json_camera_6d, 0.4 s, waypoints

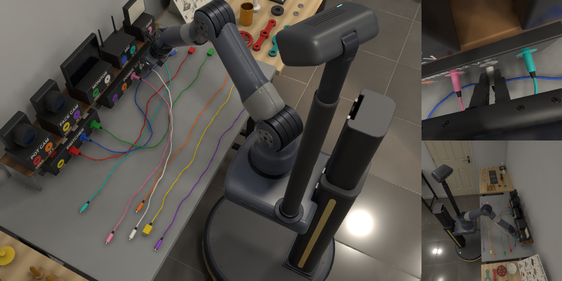R -250 -291 1745, -44 30 85, 47 -73 50, 11. Base. Camera 1320, 0 -56 -83
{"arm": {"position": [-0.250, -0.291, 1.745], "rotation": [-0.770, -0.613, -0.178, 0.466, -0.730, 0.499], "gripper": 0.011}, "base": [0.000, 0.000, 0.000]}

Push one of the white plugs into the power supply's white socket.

{"arm": {"position": [-0.263, -0.298, 1.747], "rotation": [-0.765, -0.616, -0.188, 0.467, -0.732, 0.497], "gripper": 0.000}, "base": [0.000, 0.000, 0.000]}
